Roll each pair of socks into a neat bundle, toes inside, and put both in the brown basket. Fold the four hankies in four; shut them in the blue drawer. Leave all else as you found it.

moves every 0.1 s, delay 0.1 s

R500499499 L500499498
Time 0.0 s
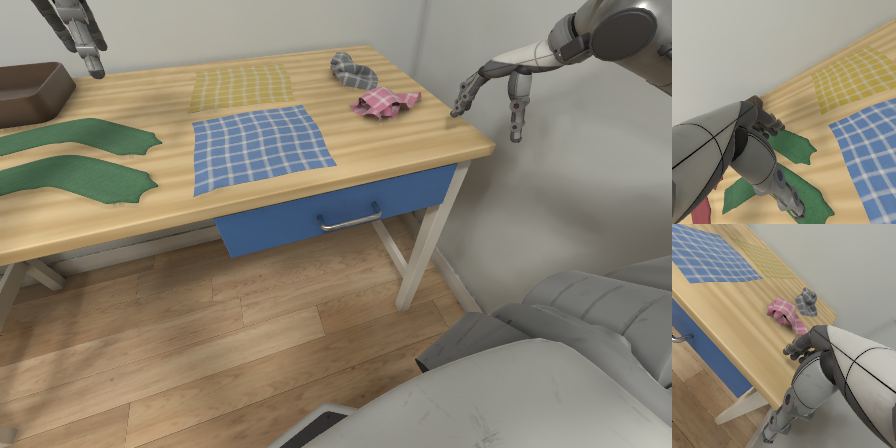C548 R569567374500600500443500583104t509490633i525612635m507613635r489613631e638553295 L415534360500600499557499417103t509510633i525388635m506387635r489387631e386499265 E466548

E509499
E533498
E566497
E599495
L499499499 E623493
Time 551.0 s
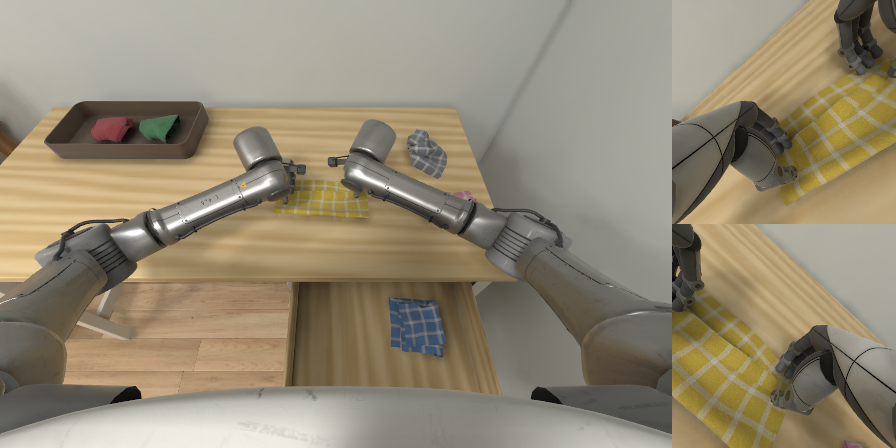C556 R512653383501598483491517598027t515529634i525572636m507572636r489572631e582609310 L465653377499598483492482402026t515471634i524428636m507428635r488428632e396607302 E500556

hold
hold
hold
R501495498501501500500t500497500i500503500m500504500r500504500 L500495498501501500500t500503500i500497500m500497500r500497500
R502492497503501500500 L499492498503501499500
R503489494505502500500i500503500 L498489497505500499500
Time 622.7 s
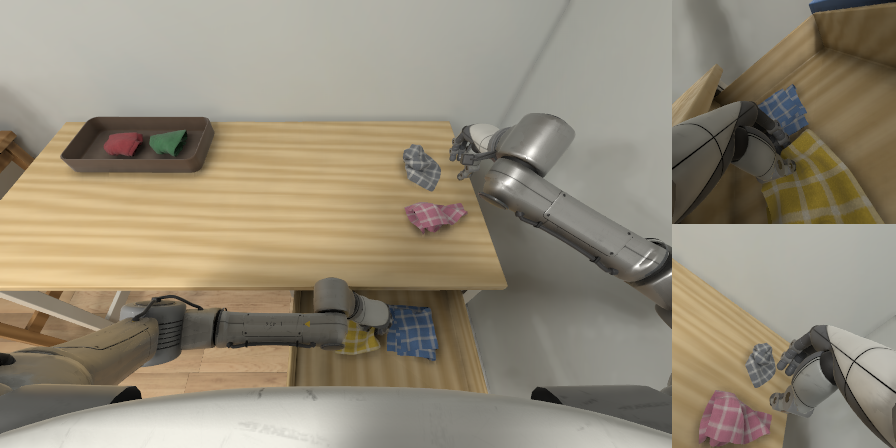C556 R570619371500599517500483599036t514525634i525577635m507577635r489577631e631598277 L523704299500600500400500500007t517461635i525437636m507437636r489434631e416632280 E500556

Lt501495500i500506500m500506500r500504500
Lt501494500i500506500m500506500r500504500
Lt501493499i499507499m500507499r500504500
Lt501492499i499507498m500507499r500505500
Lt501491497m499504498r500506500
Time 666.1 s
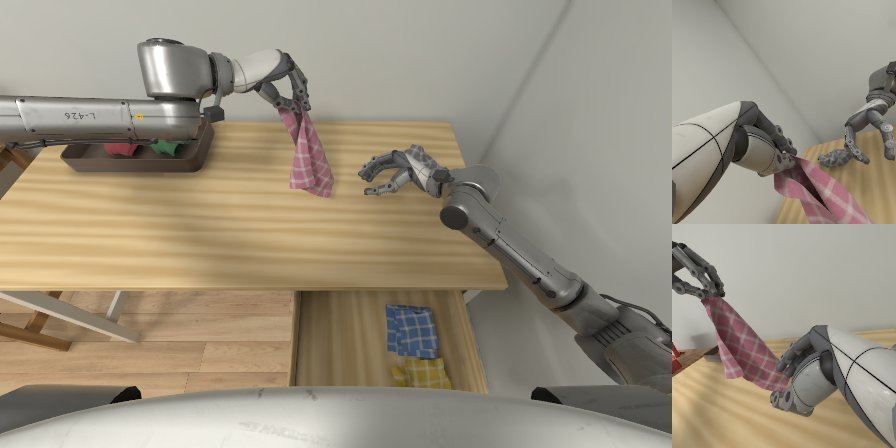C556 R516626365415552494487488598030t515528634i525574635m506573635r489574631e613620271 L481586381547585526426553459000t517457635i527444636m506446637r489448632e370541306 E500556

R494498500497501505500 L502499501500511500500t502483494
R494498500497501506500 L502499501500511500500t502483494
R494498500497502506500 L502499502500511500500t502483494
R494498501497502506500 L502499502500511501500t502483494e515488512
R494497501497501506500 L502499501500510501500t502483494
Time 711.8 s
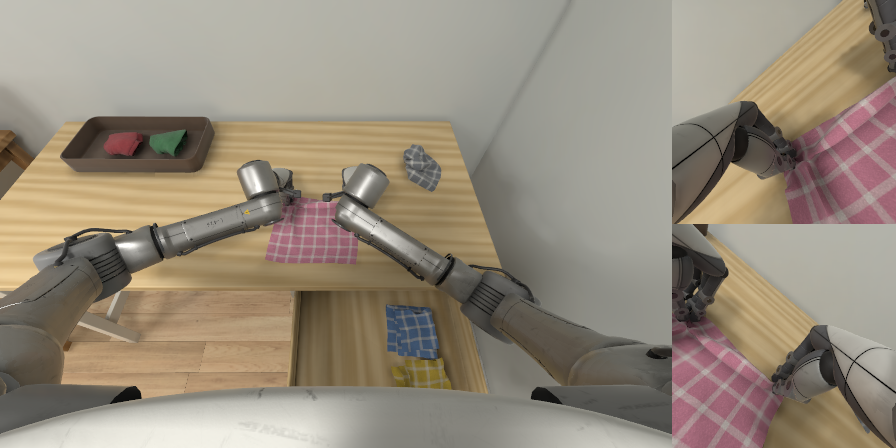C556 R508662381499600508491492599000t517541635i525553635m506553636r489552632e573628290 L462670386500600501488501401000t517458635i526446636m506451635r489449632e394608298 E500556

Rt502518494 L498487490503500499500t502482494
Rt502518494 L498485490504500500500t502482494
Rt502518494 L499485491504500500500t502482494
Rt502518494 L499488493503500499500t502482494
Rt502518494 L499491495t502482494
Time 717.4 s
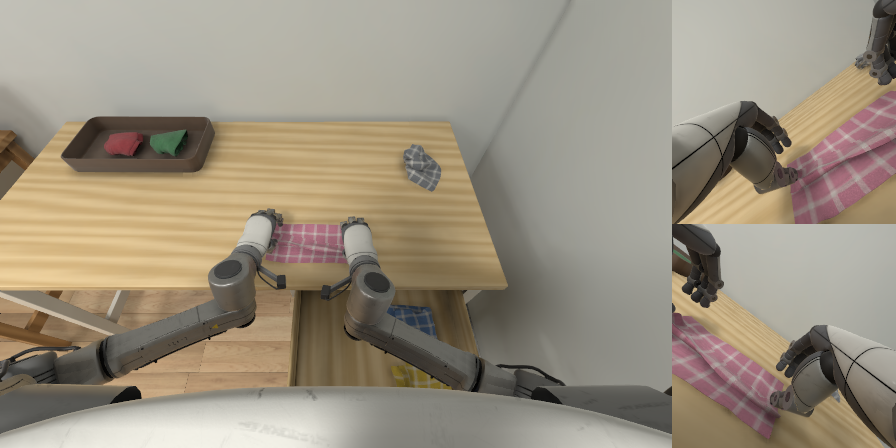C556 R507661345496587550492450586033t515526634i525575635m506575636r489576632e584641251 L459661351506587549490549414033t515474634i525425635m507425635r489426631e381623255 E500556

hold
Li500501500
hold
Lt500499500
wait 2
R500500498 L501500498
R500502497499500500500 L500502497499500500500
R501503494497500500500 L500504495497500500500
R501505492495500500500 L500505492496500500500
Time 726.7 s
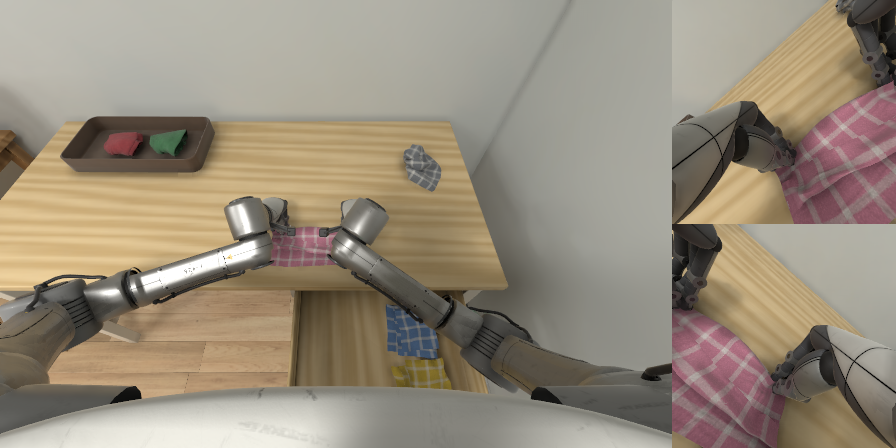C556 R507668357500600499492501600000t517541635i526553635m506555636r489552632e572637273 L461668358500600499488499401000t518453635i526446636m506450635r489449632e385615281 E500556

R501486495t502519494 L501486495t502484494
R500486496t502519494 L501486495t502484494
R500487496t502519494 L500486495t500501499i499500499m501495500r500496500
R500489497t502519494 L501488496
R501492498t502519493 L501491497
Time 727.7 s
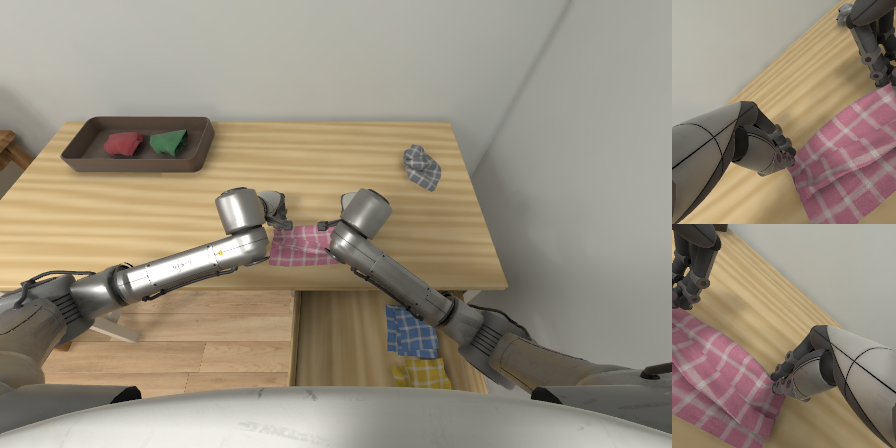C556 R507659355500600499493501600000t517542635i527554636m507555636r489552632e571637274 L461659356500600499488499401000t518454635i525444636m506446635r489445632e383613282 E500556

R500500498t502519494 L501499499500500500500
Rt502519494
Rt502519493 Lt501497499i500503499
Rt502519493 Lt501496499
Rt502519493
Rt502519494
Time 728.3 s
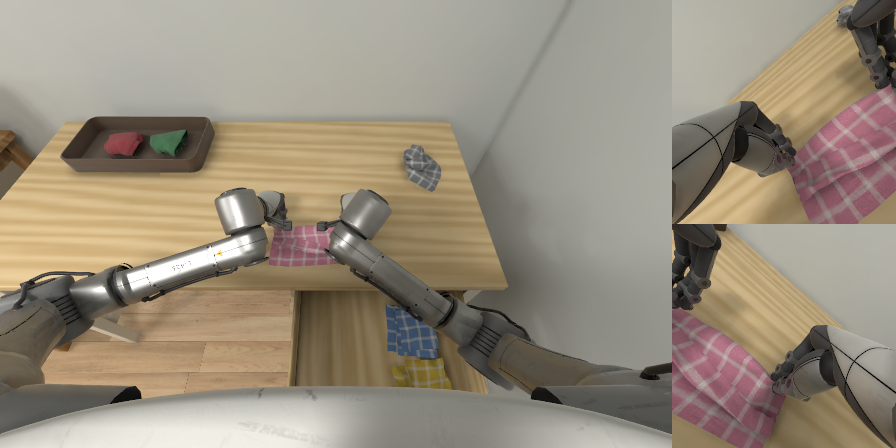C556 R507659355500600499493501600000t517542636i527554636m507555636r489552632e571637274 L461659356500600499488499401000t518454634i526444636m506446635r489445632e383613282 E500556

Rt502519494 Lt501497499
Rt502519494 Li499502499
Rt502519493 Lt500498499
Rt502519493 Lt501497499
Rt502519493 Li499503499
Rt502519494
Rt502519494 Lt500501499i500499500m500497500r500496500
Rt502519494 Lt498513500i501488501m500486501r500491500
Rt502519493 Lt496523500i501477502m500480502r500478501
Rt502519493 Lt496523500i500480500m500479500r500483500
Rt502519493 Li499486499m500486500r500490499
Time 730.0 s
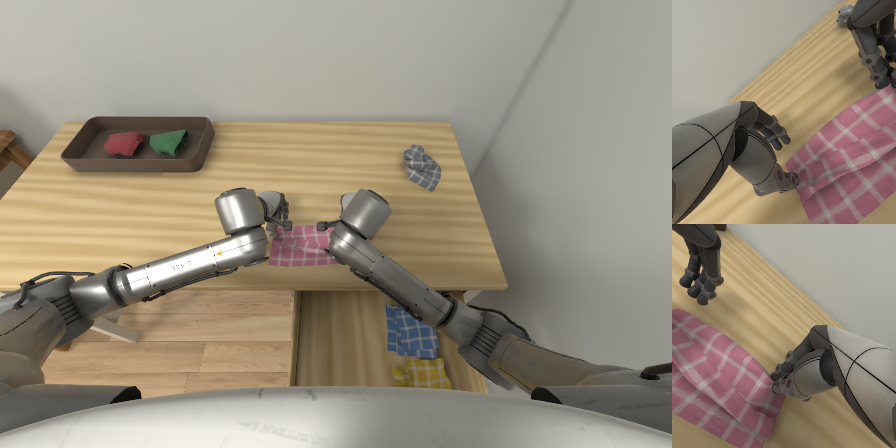C556 R507659355500600499493501600000t517542636i527554636m506555637r489552632e571637274 L461659356500600499488499401042t514478634i525419636m507420636r489419632e383613282 E500556

Rt502519493
Rt502519493
Rt502519493
Rt502519493 L502499500
Rt502519493 L504500502
Rt502519493 L508501503500501500500
Rt502519493 L510503504
Rt502520493 L511505504499501501500e509500510
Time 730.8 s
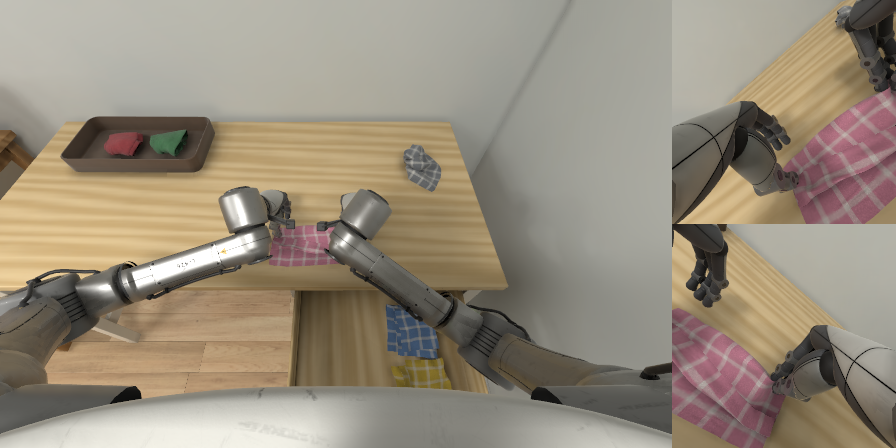C556 R507659355500600499493501600000t517541636i526554636m506554637r489552632e571637274 L464660358500600499487499401042t514479634i525419636m507420636r489419632e386614284 E500556

Rt502520493 L509507504499501501500
Rt502520493 L506508502
R501499499t502520493 L502510500
Rt502520493 L501511499
Rt502520493 L501512499
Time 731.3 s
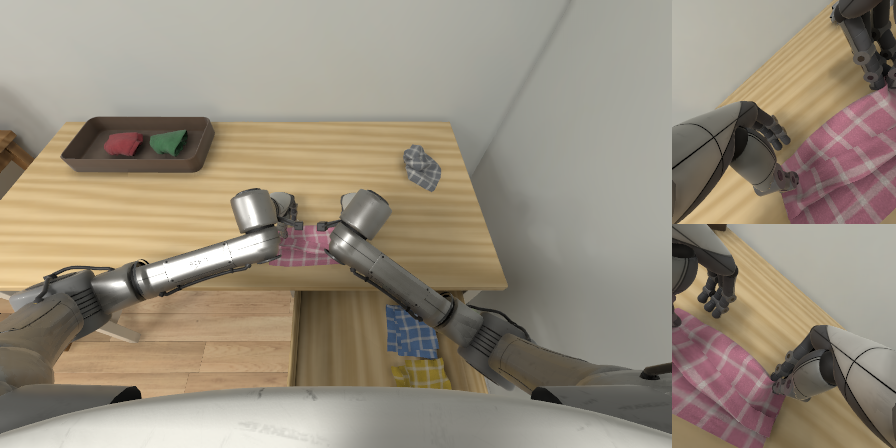C556 R507659355500600499493501600000t517541636i527554636m506554637r489552632e571637274 L466666359500600498486498401042t514479634i525419636m507420636r489419632e389616285 E500556

Rt502520493 L500510499
Rt502520493 L500507499
Rt502520493 L501504499
Rt502520493
Rt502520493
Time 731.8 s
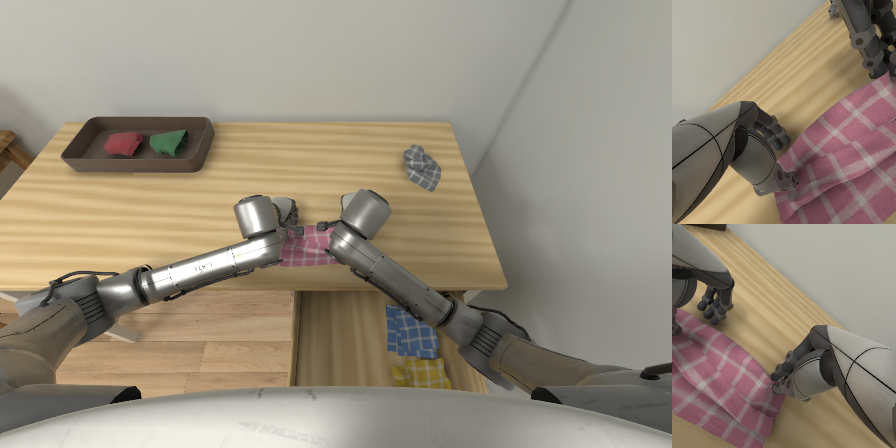C556 R507659355500600499493501600000t517541636i527554636m506554637r489552632e571637274 L466670359500600498486498401042t514479634i525419636m507420636r489419632e390617284 E500556

Rt502520493
Rt502520493
Rt502520493 L500500499
Rt502520493 L500501499
Rt502520493 L500502499
Rt502520493 L501502499
Rt502520493 L501502499
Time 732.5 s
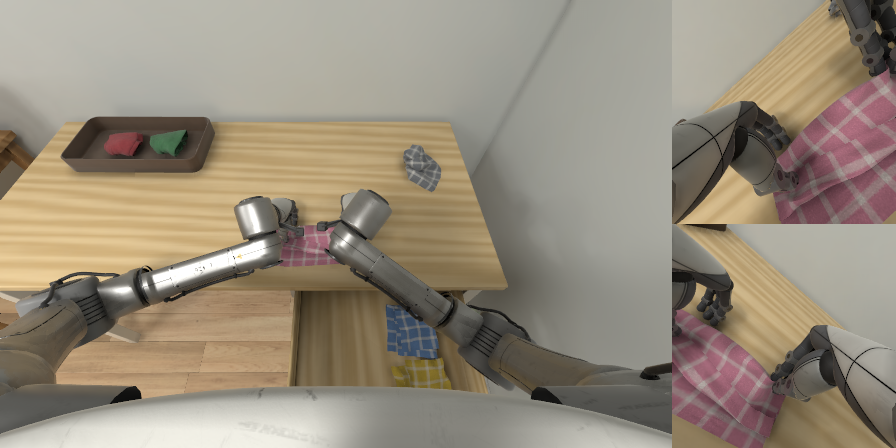C556 R507659355500600499493501600000t517541636i527554636m506554637r489552632e571637274 L466671359500600498486498401042t514479634i525419636m507420636r489419632e390617283 E500556

Rt502520493 L501502499
Rt502520493 L500503498
Rt502520493
Rt502520493 L500502499i501500499
Rt502520493 Li501501499
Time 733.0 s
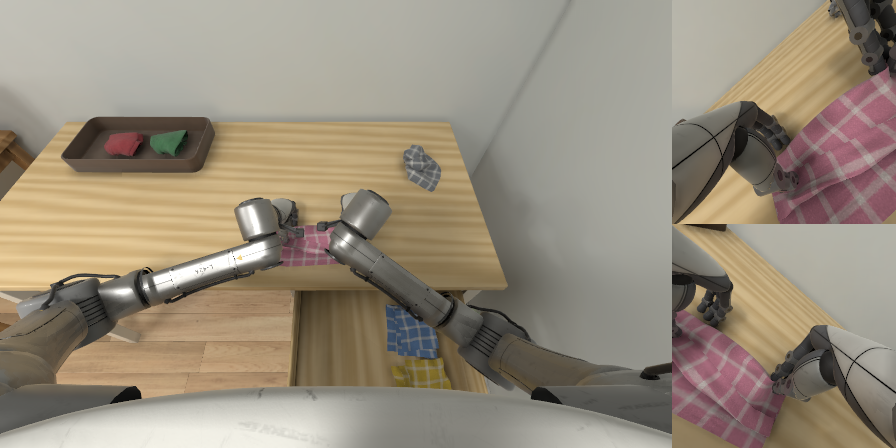C556 R507659355500600499493501600000t517541636i527554636m506554637r489552632e571637274 L466671359500600499486499401042t514479634i525419636m507420635r489419632e390618283 E500556

Rt502520493
Rt502520493
Rt502520493
Rt502520493 Li499500501
Rt502520493 Li499499501m500501500r500501500
Rt502520493 L500502498t501496500i500503500m500504500r500505500
Rt502520493 L500502497i500505500m500505500r500506500
Rt502520493 L500502496t501496500m500505500r500506500
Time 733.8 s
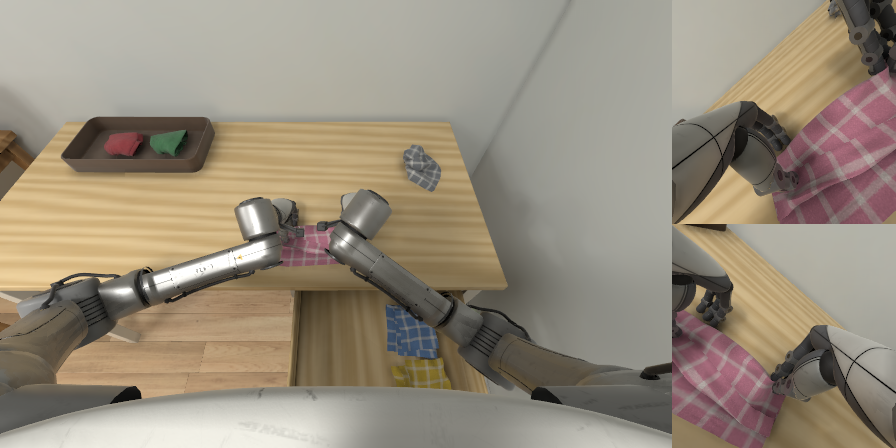C556 R507659355500600499493501600000t517541636i527554636m506554637r489552632e571637274 L466671359500600498486498401038t514477634i525422635m507423635r489423632e390618283 E500556

Rt502520493 Lt501496500i500505500m500505500r500506500
Rt502520493 L501502496t501496500i500506500m500505500r500506500
Rt502520493 L501502496m500505500r500506500
Rt502520493 L500502496t501496500i500506500m500505500r500506500
Rt502520493 L500503496t501496500i500506500m500505500r500506500
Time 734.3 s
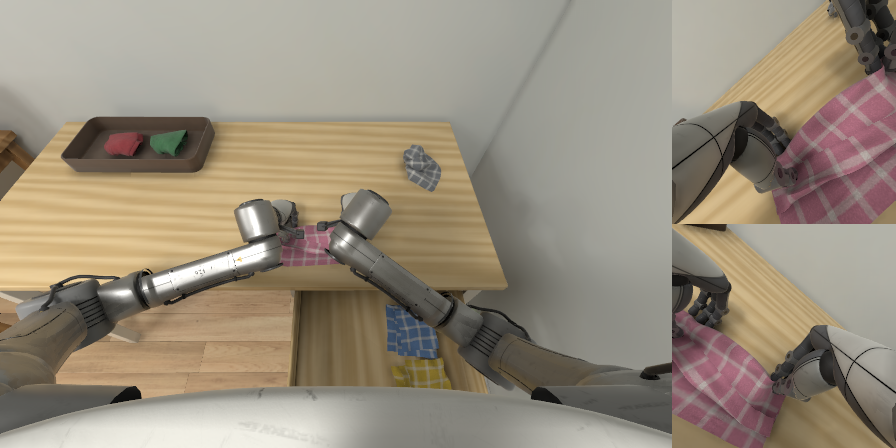C556 R507659355500600499493501600000t517541636i527554636m506554637r489552632e571637274 L466671358500600499486498401027t515473634i525427636m507431635r489433632e389618282 E500556

Rt502520493 L500503496t501496500i500507499m500505500r500506500
Rt502520493 L501503495t501496500i500507499m500505500r500506500
Rt502520493 L501502496t501496500i500507499m500505500r500506500
Rt502520493 L501502497t500497500m500505500r500506500
Rt502520493 L501502496t500497501i500504501m500505500r500506500
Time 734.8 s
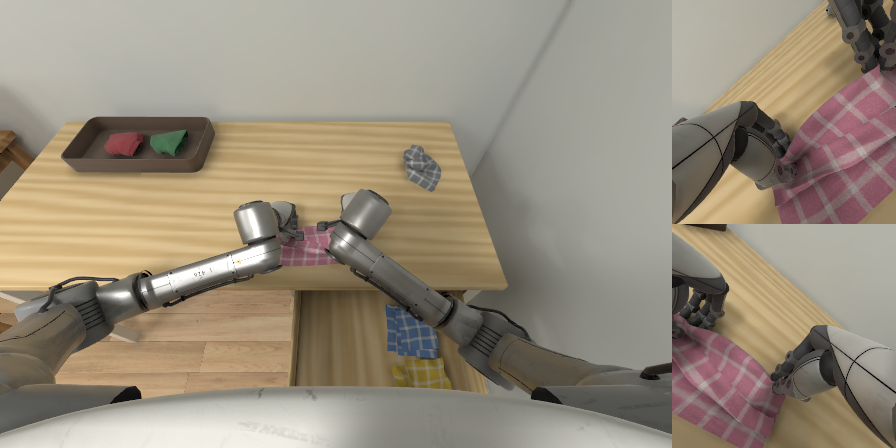C556 R507659355500600499493501600000t517541636i527554636m506554637r489552632e571637274 L466671357500600498486498401014t516467634i525436635m506438636r489441632e389618282 E500556

Rt502520493 Lt501496501i499504501m500505500r500506499
Rt502520493 L500503496t501496501i499505500m500506500r500505499
Rt502520493 L500503496t501494500i500507499m500506500
Rt502520493 Lt501494500i500507500m500506500
Rt502520493 Lt501494500i500505500
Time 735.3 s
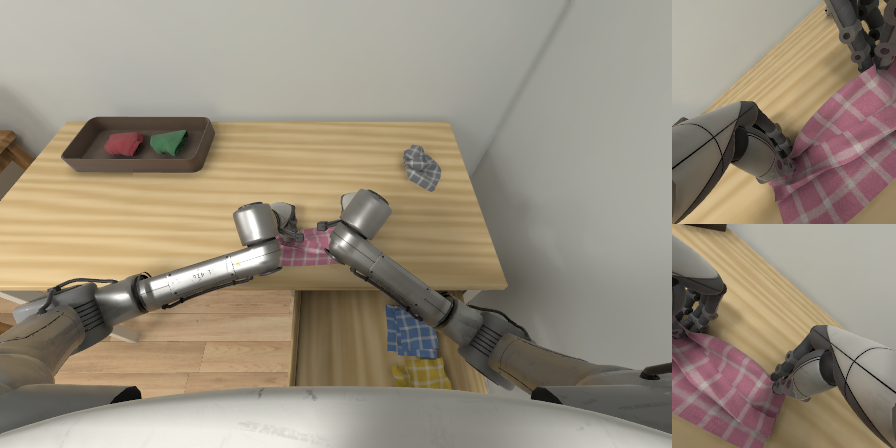C556 R507659355500600499493501600000t517541636i527554636m506554637r489552632e571637274 L466671356500600498486498401001t516462635i525444636m507446636r489449631e389618281 E500556

Rt502520493 Lt501497499i500505499m500502499
Rt502520493 L501503498t501490497i499505498m500504497
Rt502520493 Lt502484495i498508497m499506497
Rt502520493 L500502498t502480494i497509497m499507497
Rt502520493 Lt502481494
Rt502520493 Lt502481494
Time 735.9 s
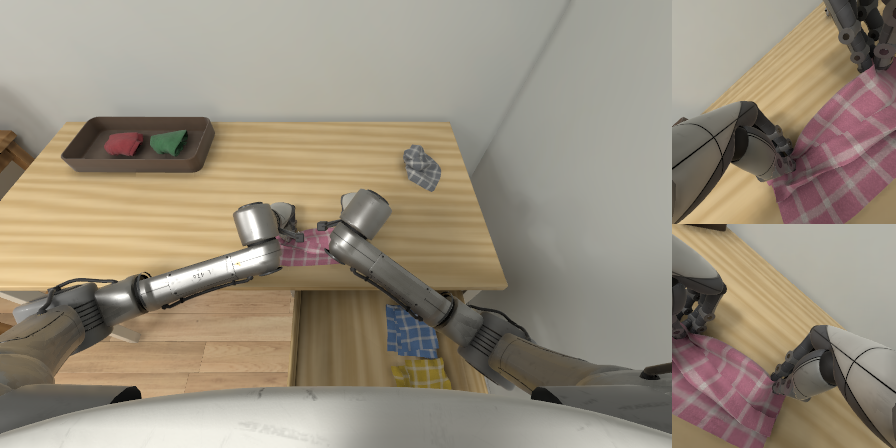C556 R507659355500600499493501600000t517541636i527554636m506554637r489552632e571637274 L466671355500600498486498401000t517461635i525445636m507446637r489449631e389618281 E500556

Rt502520493 Lt502481493
Rt502520493 Lt502481493
Rt502520493 L500499499t502481493
Rt502520493 L501498499t502481494
Rt502520493 L501497498t502481494
Rt502520493 L501493497t502481494
Rt502520493 L500488497501501500500t502481493
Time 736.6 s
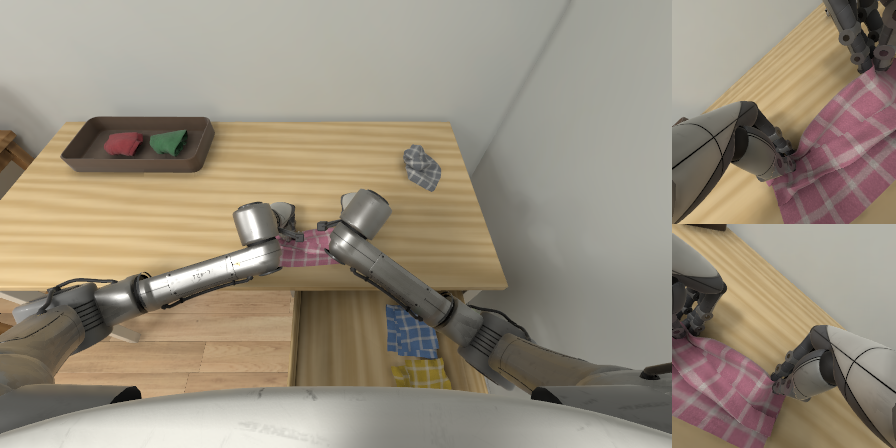C556 R507659355500600499493501600000t517541636i527554636m506554637r489552632e571637274 L466670355500600498486498401000t517461635i525445636m507446637r489449631e389618281 E500556

Rt502520493 L500486498t502481493
Rt502520493 L500486498t502481493
Rt502520493 L501486498t502481494
Rt502520493 L501485498501501500500t502481494
Rt502520493 L500487498t502481494
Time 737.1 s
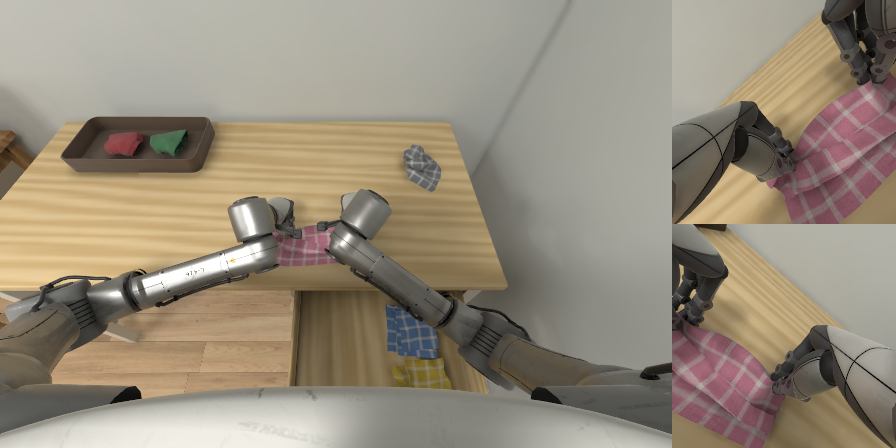C556 R507659355500600499493501600000t517541636i527554636m506554637r489552632e571637274 L466663354500600499485499401000t516461635i525445636m507446637r489449631e387616282 E500556

Rt502520493 L501490499t502481493
Rt502520493 L501494499t502481493
Rt502520493 Lt502481493
Rt502520493 Lt502481494
Rt502520493 Lt502481494
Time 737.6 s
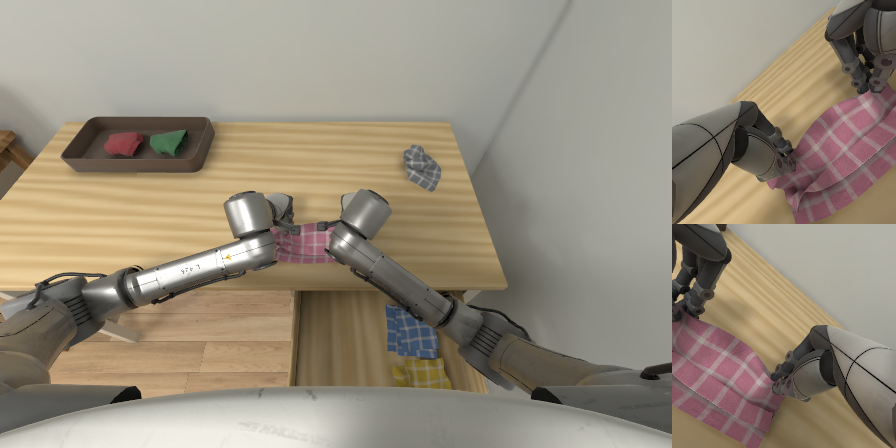C556 R507659355500600499493501600000t517541636i527554636m506554637r489552632e571637274 L466659354500600500485500401000t517461635i525446636m507446637r489449631e386615282 E500556

Rt502520493 Lt502481494
Rt502520493 Lt502481493
Rt502520493 Lt502481493
Rt502520493 Lt502481493
Rt502520493 Lt502481494
Rt502520493 Lt502481494
R501497499t502520493 L501498498t502481494
R501494497t502520493 L501495497t502481493
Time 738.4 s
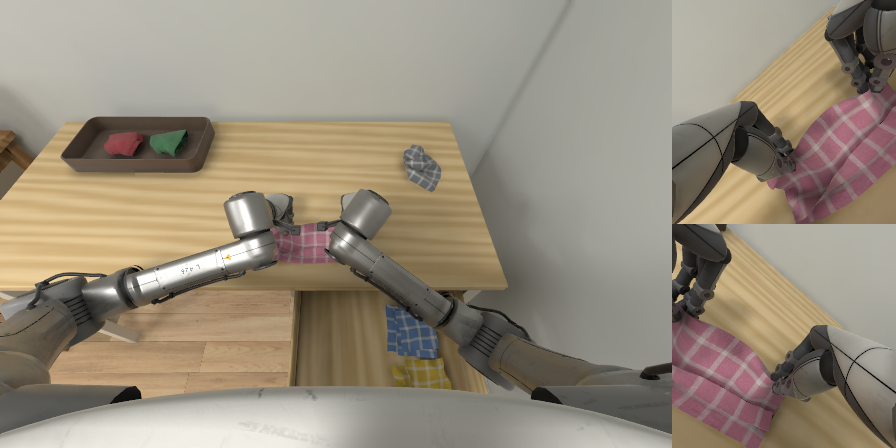C556 R507659355500600499493501600000t517541636i526554636m506554637r489552632e571637274 L466659354500600500485500401000t516461635i525445636m507446637r489449631e386615282 E500556

R500491495500499500500t502520493 L500490496t502481493
R500488494t502520493 L500486495t502481493
R501485493t502520493 L500485494t502481494e496494505
R501484493500499500500t502520493 L500484494t502481494e496493505
R501484493t502520493 L500484494t502481494e497495504
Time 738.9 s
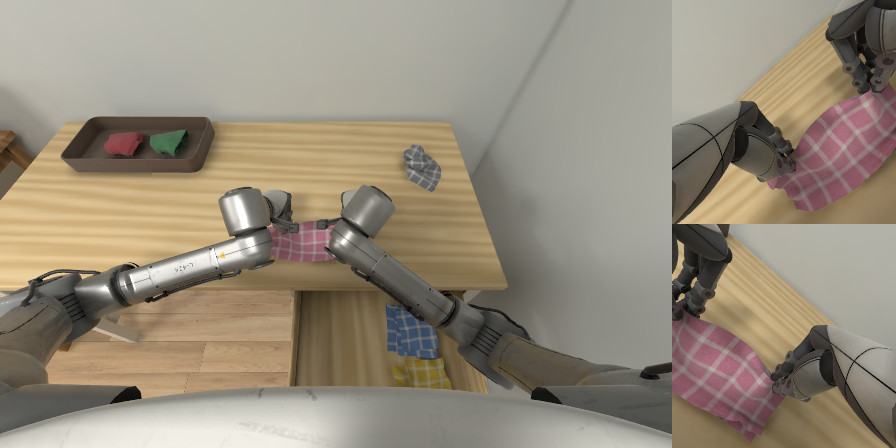C556 R507652352500600499492501600000t517541636i526554636m506554637r489552632e571637274 L466653352500600500484500401000t516461635i525446636m507446637r489449631e385613283 E500556

R501485493t502520493 L501484493t502481493e498496503
R501487494500499500500t502520493 L501486494t502481493e498496503
R501489495t502520493 L501489495t502481493
R501493497t502520493 L501493497t502481494
Rt502520493 Lt502481494
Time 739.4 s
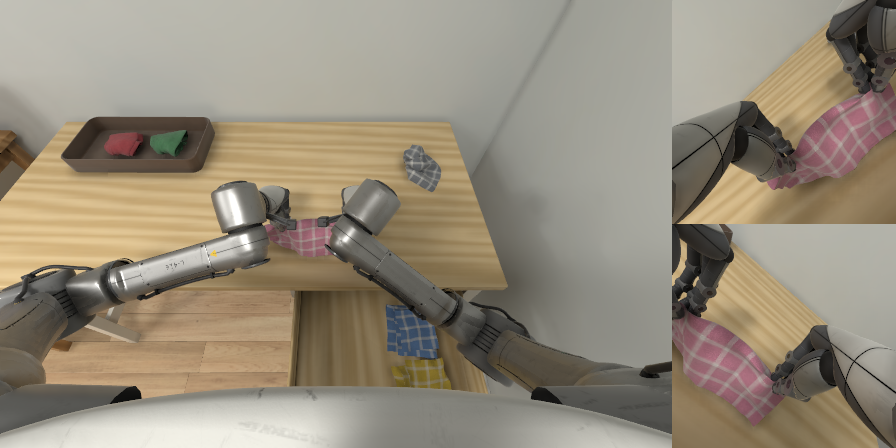C556 R508647350500600500491500600000t517541636i526554636m506554637r489552632e571637275 L466647349500600500485500401000t516461635i525446636m507447637r489449631e384612284 E500556

Rt502520493 Lt502481494
Rt502520493 L500499499t502481493
Rt502520493 Lt502481493
Rt502520493 Lt502481493
Rt502520493 Lt502481494
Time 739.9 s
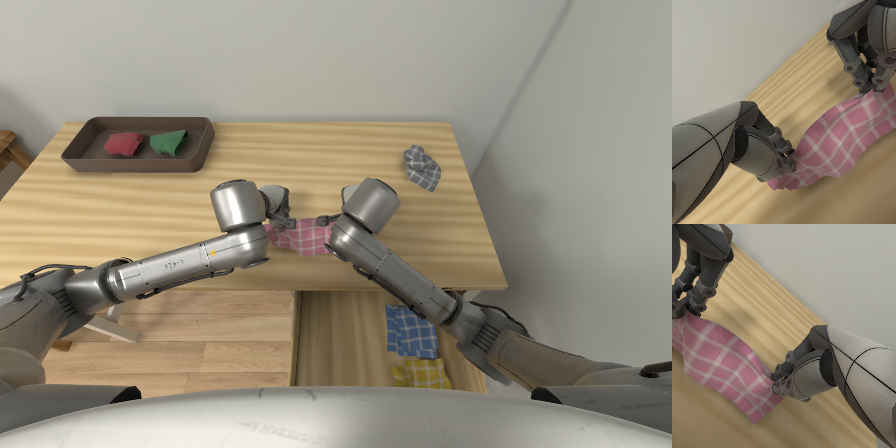C556 R508646350500600499491501600000t517541636i526554636m506554637r489552632e570636275 L466647349500600500485500401000t516461635i525446636m507447637r489449631e384612284 E500556

Rt502520493 Lt502481494
Rt502520493 Lt502481494
Rt502520493 L501499499t502481493
Rt502520493 Lt502481493
Rt502520493 L501499500t502481493
R501499503t502520493 L501499503t502481494
R501500507t502520493 L500499507500499500500t502481494
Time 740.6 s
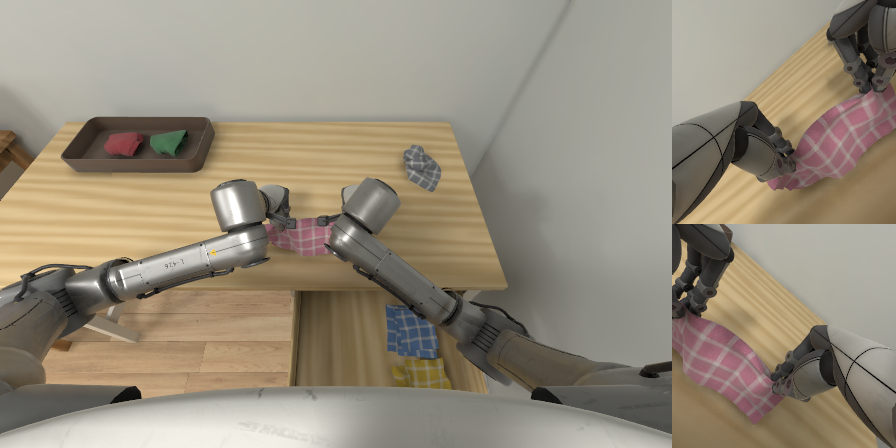C556 R508646351500600499491501600000t517541636i526554636m506554637r489552632e570636276 L466647350500600500484500401000t516461635i525446636m507447637r489449631e384612285 E500556

R501500512t502520493 L500500512500498500500t502481494
R501500515t502520493 L500501515499498500500t502481493
R501501515499500500500t502520493e500494514 L500501515499498500500t502481493
R501502515t502520493e505492517 L500501515499498500500t502481493
R501503515499501500500t502520493e504492515 L501502515499499500500t502481494
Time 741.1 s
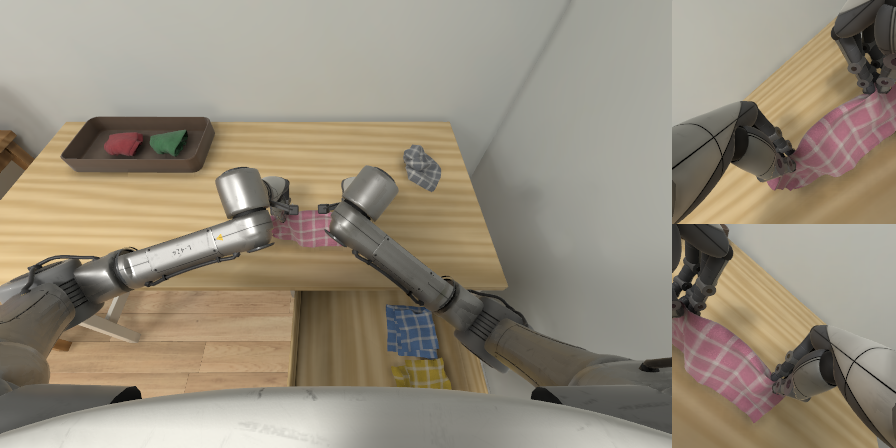C556 R508647358501600498491502600000t517541636i527554636m506554637r489552632e571633282 L465647358500600498488498401000t516461635i525446636m507447637r489449631e387611289 E500556

R500505514498501500500t502520493e501492513 L501504515499500500500t502481494
R500505514t502520493e503491514 L501505514499500500500t502481494
R501505514499500500500t502520493e503492513 L500506514499500501500t502481493
R501506513499500500500t502520493 L501507513498500501500t502481493
R501507513499500500500t502520493 L501507513t502481493
